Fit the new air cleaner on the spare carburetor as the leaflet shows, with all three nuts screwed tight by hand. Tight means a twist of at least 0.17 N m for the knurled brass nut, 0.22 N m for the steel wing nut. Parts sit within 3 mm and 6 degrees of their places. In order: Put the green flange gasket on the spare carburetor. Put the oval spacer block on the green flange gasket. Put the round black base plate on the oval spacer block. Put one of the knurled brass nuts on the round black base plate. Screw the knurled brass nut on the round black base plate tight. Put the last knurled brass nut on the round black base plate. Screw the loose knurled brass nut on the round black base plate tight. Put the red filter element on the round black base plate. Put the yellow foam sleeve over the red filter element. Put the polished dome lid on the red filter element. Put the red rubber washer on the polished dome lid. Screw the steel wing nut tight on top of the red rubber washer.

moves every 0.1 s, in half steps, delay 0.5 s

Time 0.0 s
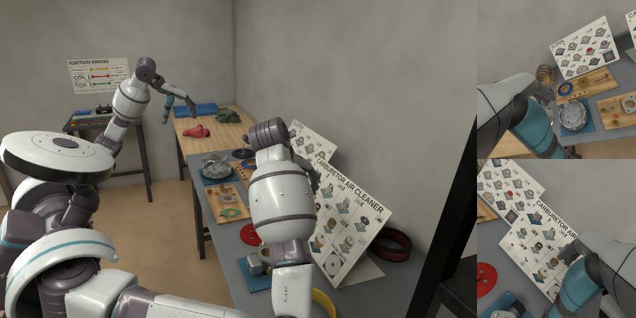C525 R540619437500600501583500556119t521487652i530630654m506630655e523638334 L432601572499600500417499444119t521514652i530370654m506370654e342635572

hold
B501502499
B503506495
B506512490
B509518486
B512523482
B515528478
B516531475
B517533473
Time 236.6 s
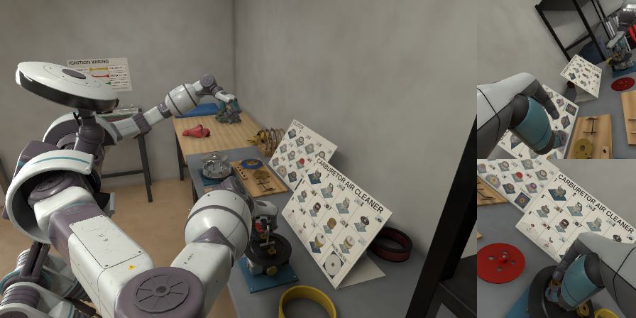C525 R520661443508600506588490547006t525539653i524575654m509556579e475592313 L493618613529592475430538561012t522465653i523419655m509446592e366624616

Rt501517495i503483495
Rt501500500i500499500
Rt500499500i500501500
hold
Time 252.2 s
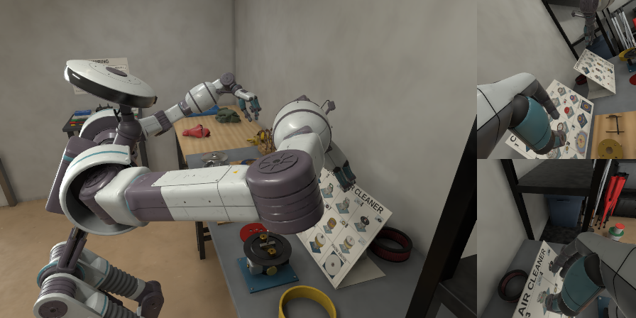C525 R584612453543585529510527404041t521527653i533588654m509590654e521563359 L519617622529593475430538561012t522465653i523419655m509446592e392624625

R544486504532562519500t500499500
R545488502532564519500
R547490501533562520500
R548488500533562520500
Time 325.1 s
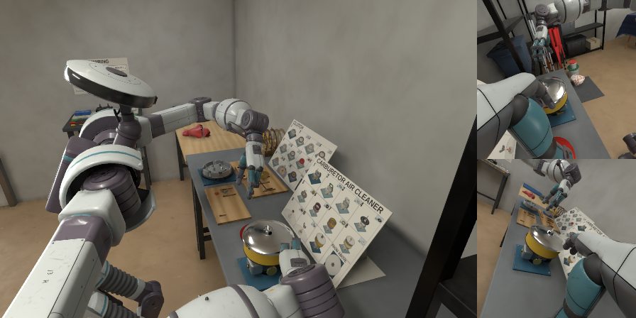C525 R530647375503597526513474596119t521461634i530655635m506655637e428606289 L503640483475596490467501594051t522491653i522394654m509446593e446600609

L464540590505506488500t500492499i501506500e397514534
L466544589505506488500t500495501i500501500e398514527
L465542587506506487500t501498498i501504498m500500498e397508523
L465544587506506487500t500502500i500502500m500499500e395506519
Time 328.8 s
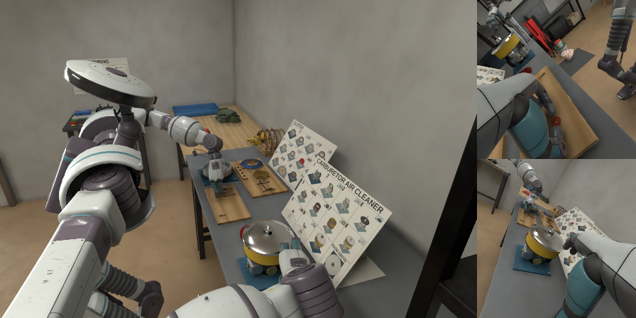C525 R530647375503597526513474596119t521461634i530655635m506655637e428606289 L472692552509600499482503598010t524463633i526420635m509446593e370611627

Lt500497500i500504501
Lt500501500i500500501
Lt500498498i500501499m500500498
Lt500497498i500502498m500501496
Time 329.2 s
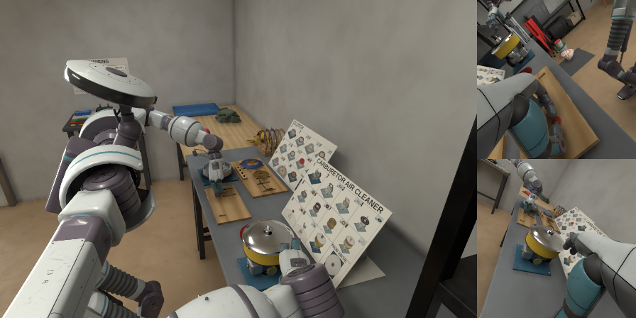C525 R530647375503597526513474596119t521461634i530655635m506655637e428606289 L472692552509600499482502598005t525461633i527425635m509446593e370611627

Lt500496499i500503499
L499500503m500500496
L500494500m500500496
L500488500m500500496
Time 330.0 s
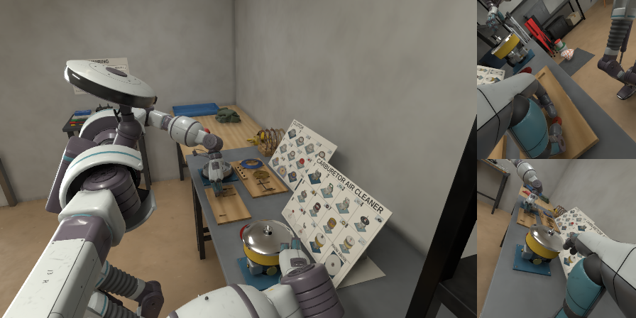C525 R530647375503597526513474596119t521461634i530655635m506655637e428606289 L472691552509600499482502598004t524460634i527426635m509447587e370611627

L500476500
L500492500m500499499
hold
hold
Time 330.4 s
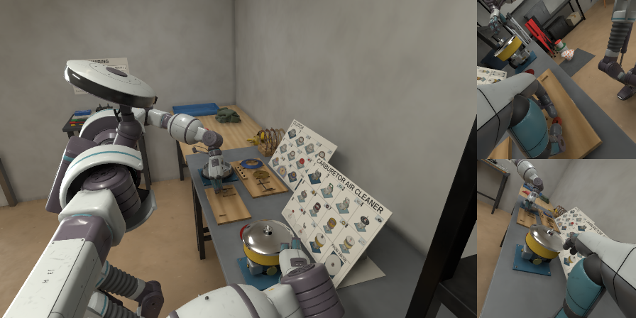C525 R530647375503597526513474596119t521461634i530655635m506655637e428606289 L472685552509600499482502598004t524460634i527426635m509446583e369610627

L508474482500496500500
L515448461500492500500
L519432450500492500500
L522426443500490500500
L525428439500488500500e550484503
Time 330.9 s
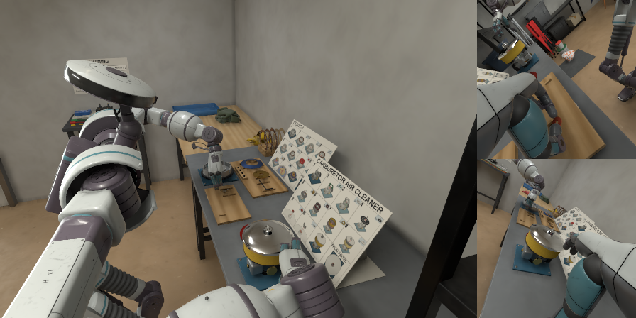C525 R530647375503597526513474596119t521461634i530655635m506655637e428606289 L472682552509600499482502598005t524460633i527426635m509445581e368609627

L526432434500488500500
L529440426499486498500
L533450418497482499500
L538462411497480499500
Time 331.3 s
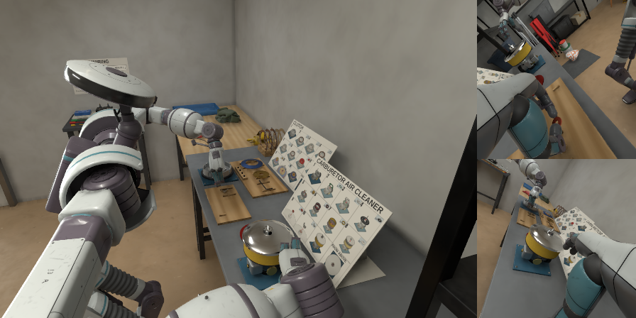C525 R530647375503597526513474596119t521461634i530655635m506655637e428606289 L476671544509600500477502597005t524460633i527426635m509445581e375608628

L542472404499478498500e608490486
L542480401499478498500e613488480
L542482401498478497500e617490471
L542484401498478497500e621492462
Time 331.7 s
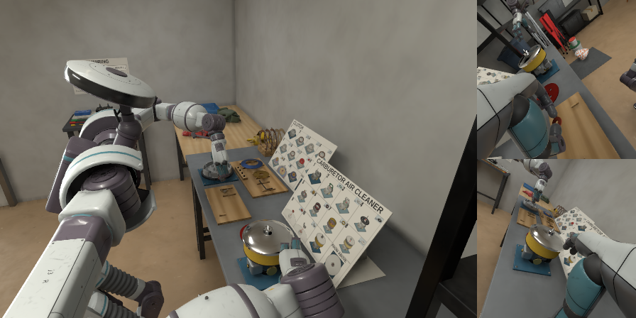C525 R530647375503597525513474596119t521461634i530655635m506655637e428606289 L482657529509600501467502594005t524460633i527426635m509445581e391606628

L542484401498478497500e622492455
L542484401499480498500e625490444
L542484401499480498500e625490432
L544484400498478497500e619490426
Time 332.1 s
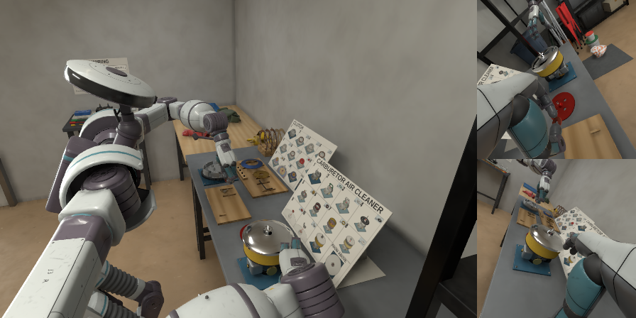C525 R530647375503597525513474596119t521461634i530655635m506655637e428606289 L491651508508600502452502588005t524460633i527426635m509445581e416604623

L542484401498478497500e614488418
L543484403499478498500e608486412
L542484401499478498500e603486406
L542484401498478497500e594484399
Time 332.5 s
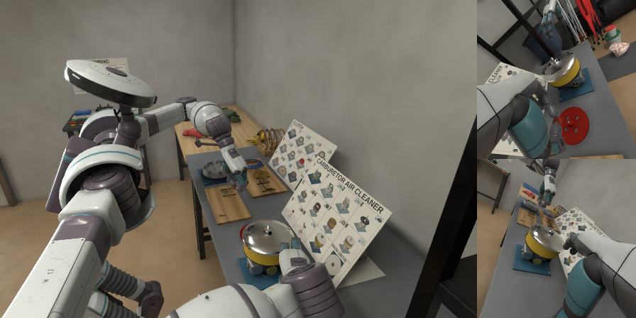C525 R530647375503597525513474596119t521461634i530655635m506655637e428606289 L501647487509600503438503579005t524460633i527426635m509445581e444601611

L540488405501480497500e585486400
L534494420501486497500e565488413
L527502436501492497500
L523506448t500497499i501504498
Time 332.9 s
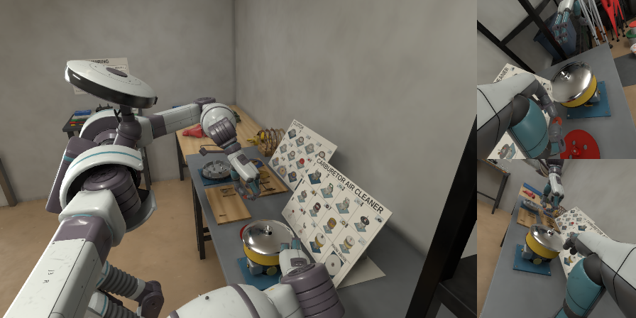C525 R530647375503597525513474596119t521461634i530655635m506655637e428606289 L510643466508600504426504567005t524460633i527426635m509445581e468597592

L521508453499500498500
L520510454
L517510458
L510506473e512498477
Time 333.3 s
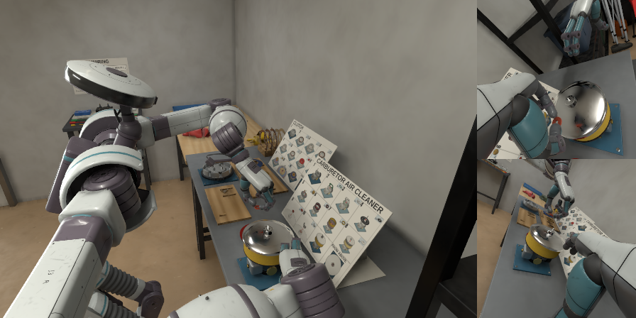C525 R530647375503597525513474596119t521461634i530655635m506655637e428606289 L518641447509599505418504557005t524460633i527426635m509445581e482595573

hold
hold
hold
hold
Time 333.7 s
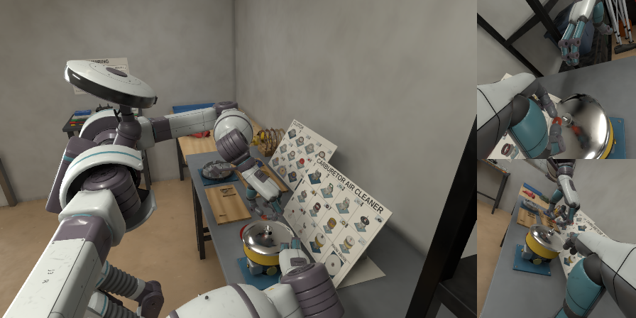C525 R530647375503597525513474596119t521461634i530655635m506655637e428606289 L523643437509599505418505557005t524460633i527426635m509445581e488597563

hold
L503508501
L505512504
L503512505
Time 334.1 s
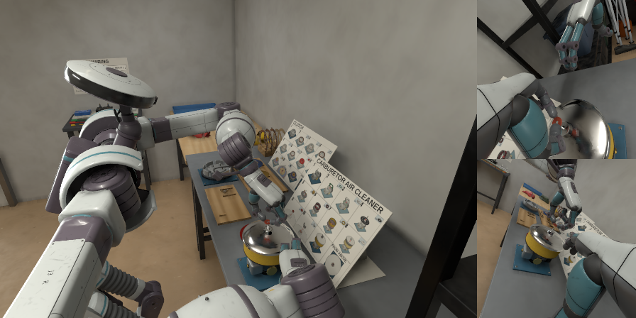C525 R530647375503597526513474596119t521461634i530655635m506655637e428606289 L524643435510599505418505557005t524460633i527426635m509445581e489596562

L502508503
L500506500
hold
hold
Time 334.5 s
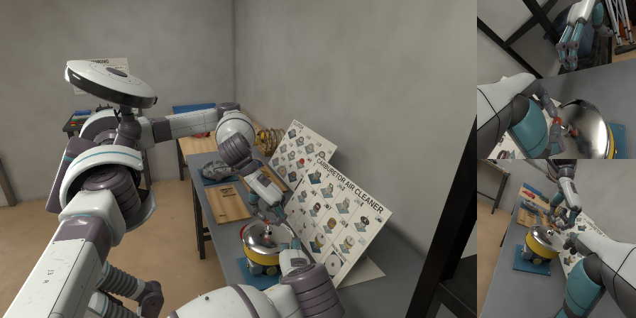C525 R530647375503597526513474596119t521461634i530655635m506655637e428606289 L524644435510599505418505557005t524460633i527426635m509445581e489597562

hold
hold
L501500502
L501504502
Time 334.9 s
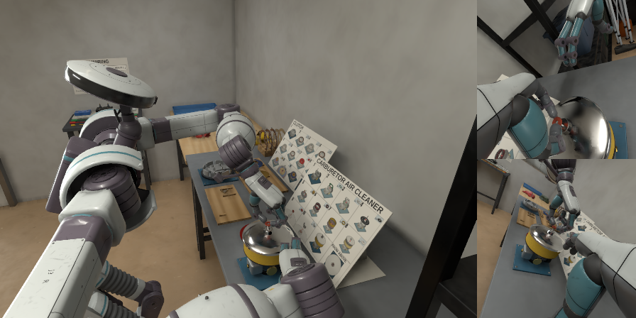C525 R530647375503597526513474596119t521461634i530655635m506655637e428606289 L524646435510599505418505557005t524460633i527426635m509445581e488598563

L500508500
L500510500
L500508500
L500506500
hold
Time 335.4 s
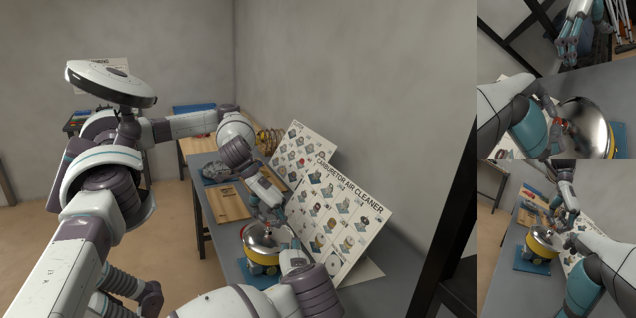C525 R530647375503597526513474596119t521461634i530655635m506655637e428606289 L524646435510599505418505557005t524460633i527426635m509445581e488598563

hold
hold
L500504500
L500508500
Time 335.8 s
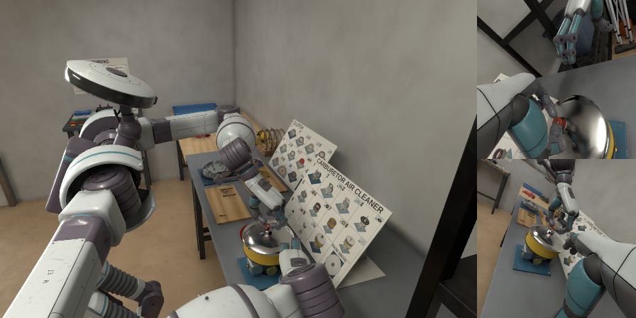C525 R530647375503597526513474596119t521461634i530655635m506655637e428606289 L524648435510599505418505557005t524460633i527426635m509445581e488599563

L499510498
L499508498
hold
L500502500
hold
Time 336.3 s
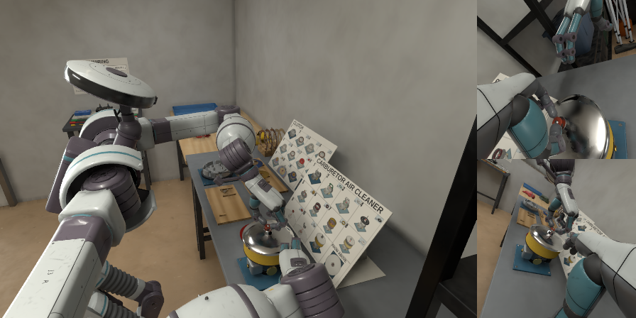C525 R530647375503597526513474596119t521461634i530655635m506655637e428606289 L524649435510599505418505557005t524460633i527426635m509445581e488600563

hold
Lt500498499
Lt500499500i500501500
Lt500501500i500499500
hold
